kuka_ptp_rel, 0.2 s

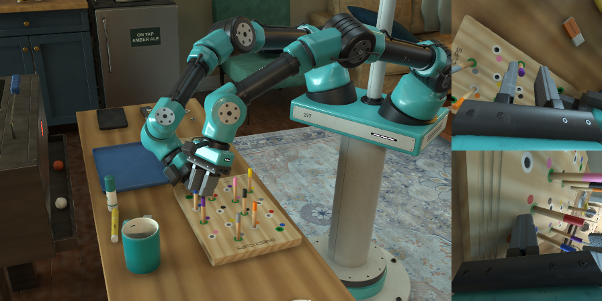R joints 2 71 49 34 65 -18, 794 -116 35, 0 77 -64, 0 64 77, 0. L joints -21 73 52 -37 42 -145, 878 -34 114, 42 -4 -90, -10 -99 0, 28. Camera 1605 619 709, -70 -56 -45, -62 78 0

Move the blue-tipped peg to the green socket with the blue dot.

R: GRIP(0.1)
L: PTP_REL {A1 -1.76, A2 -1.16, A3 2.77, A4 -0.48, A5 -0.92, A6 1.03}
